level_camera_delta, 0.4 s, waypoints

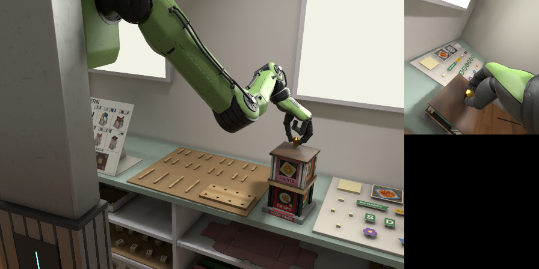R 307 424 1099, 0 100 0, 91 0 -41, 16, tips 15 30 124, 23 62 125, 6 60 125, -10 43 56. Base. Camera 685, 0 35 94, 100 -1 0

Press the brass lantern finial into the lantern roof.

R500504500500500500484t504532486i498484493m500486493r500499500 B500500499
